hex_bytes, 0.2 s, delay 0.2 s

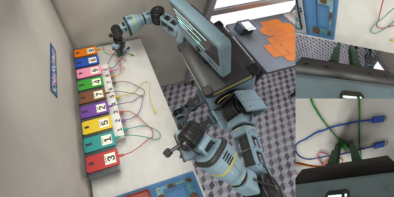R -219 994 1037, -1 100 -1, 47 1 88, 27. L 143 765 201, -1 100 -2, -27 2 96, 23. Base. Camera 1857, 0 85 53, 100 0 0

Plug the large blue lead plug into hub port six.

7E785D6017FB808970C1A800800800800800800C9E800800800
